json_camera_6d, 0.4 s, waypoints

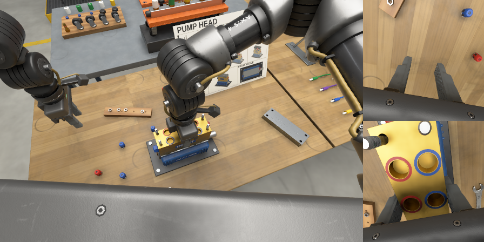R 3 47 555, -1 49 87, 35 82 -46, 58. L -342 -8 557, 0 49 87, 35 82 -46, 39. Base. Head 3 60. Camera 620, 0 -50 -87
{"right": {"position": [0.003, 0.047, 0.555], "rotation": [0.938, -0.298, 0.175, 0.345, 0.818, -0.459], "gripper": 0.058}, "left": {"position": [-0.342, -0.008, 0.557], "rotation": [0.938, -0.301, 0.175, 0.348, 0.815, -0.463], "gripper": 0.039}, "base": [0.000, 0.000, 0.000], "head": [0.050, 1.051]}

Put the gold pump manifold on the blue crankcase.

{"right": {"position": [0.004, 0.050, 0.560], "rotation": [0.935, -0.304, 0.180, 0.353, 0.818, -0.455], "gripper": 0.048}, "left": {"position": [-0.341, -0.008, 0.556], "rotation": [0.940, -0.298, 0.165, 0.340, 0.814, -0.471], "gripper": 0.038}, "base": [0.000, 0.000, 0.001], "head": [0.049, 1.051]}
